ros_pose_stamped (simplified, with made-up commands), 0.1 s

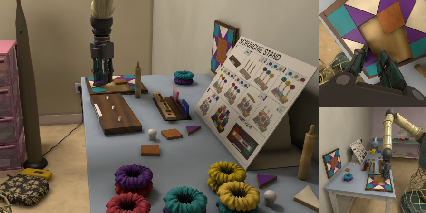R 656 80 48, 0 0 -100, 49 -87 0, 34. Base. Camera 109 -1238 474, 49 79 -36, 85 -52 3
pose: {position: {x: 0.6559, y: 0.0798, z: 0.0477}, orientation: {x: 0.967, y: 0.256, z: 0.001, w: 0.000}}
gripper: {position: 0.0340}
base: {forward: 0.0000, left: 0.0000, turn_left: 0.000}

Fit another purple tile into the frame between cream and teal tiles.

pose: {position: {x: 0.6550, y: 0.0806, z: 0.0454}, orientation: {x: 0.967, y: 0.255, z: 0.001, w: 0.000}}
gripper: {position: 0.0305}
